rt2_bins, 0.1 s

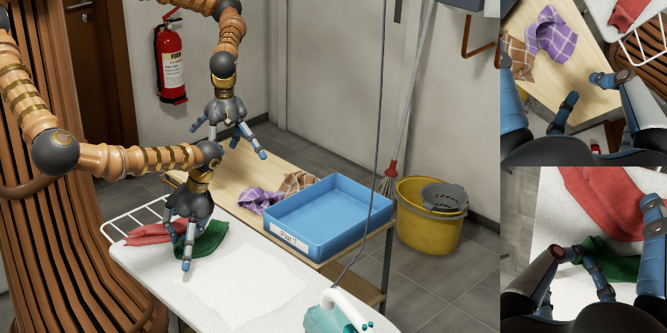R 550 -112 931, -27 -17 -95, 69 65 -32, 0, tips 0 -11 180, 122 0 175, 0 9 178, -127 0 172. L 496 242 1038, 0 0 -100, -15 -99 0, 34, tips 0 27 179, 146 0 157, 0 -27 179, -146 0 158. Base. Camera 1538 -1377 2124, -44 74 -52, 87 50 -2

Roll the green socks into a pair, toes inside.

0 131 131 128 120 136 130 255 128 128 128 127 128 129 128 128 128 128 128 128 128 128 128 128 128 128 210 128 128 128 128 128 128 128 128 128 128 128 128 128 128 128
